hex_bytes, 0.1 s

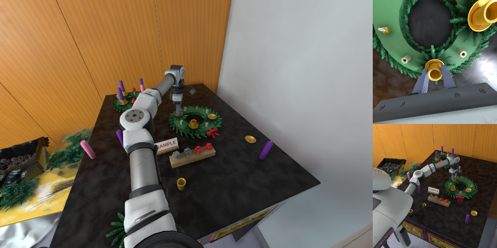R -45 410 650, 0 100 0, -4 0 -100, 30. Base. Head -18 38. Camera 472, 0 62 79, 100 0 0

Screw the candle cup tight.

7FC7FE8037FF7FBAA9C42800800800800800
